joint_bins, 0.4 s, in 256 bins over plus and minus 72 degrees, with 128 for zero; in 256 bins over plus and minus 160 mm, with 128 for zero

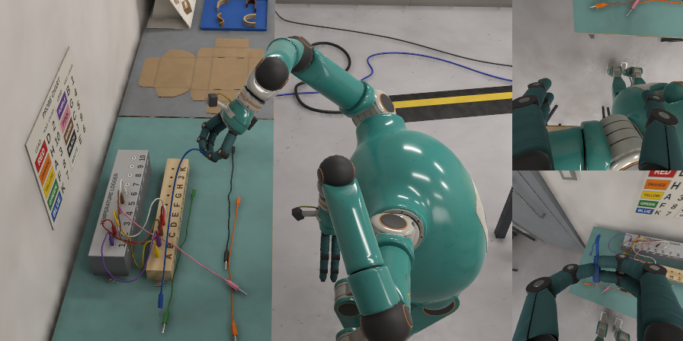R joints 155 29 -71 67 -87 85 -30, 502 160 504, 61 31 -73, 35 -93 -10, 3, tips 0 -12 130, 12 8 131, -12 9 131. L joints 118 107 -35 132 -33 115 -17, 224 291 350, 0 -1 -100, 0 -100 1, 126, tips 0 75 145, 12 -74 147, -12 -74 147. Torso joints 412. Base. Camera 348 1209 1449, 3 -73 -69, -100 -4 0

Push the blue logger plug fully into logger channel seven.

118 161 138 161 138 130 97 0 128 130 127 128 127 127 128 126 127 128 128 128 128 128 128 128 255 128 128 128 128 128 128 128 128 128 128 128 128 128
